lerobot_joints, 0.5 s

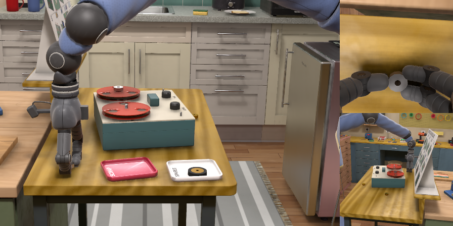R joints 115 -14 -124 69 -59 36 -107, 809 283 1, 0 -1 -100, 22 -97 0, 16, tips 0 -21 158, 15 17 159, -15 17 159. Torso joints 549. Base. Camera 355 1443 512, 18 -94 -29, -98 -19 2
{"j1.pos": 114.7, "j2.pos": -14.5, "j3.pos": -124.5, "j4.pos": 69.0, "j5.pos": -59.3, "j6.pos": 36.2, "j7.pos": -106.8, "grip.pos": 11, "thumb_x.pos": 0.0, "thumb_y.pos": -21.4, "thumb_z.pos": 157.6, "index_x.pos": 15.2, "index_y.pos": 17.3, "index_z.pos": 159.3, "middle_x.pos": -15.2, "middle_y.pos": 17.2, "middle_z.pos": 159.4, "t1.pos": 549.5, "forward.pos": 0.0, "left.pos": 0.0, "turn_left.pos": 0.0}

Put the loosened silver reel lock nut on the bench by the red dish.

{"j1.pos": 116.0, "j2.pos": -14.2, "j3.pos": -123.4, "j4.pos": 68.8, "j5.pos": -60.9, "j6.pos": 37.4, "j7.pos": -104.7, "grip.pos": 29, "thumb_x.pos": 0.0, "thumb_y.pos": -34.2, "thumb_z.pos": 158.8, "index_x.pos": 15.2, "index_y.pos": 32.1, "index_z.pos": 159.9, "middle_x.pos": -15.2, "middle_y.pos": 30.9, "middle_z.pos": 160.4, "t1.pos": 549.4, "forward.pos": 0.0, "left.pos": 0.0, "turn_left.pos": 0.0}
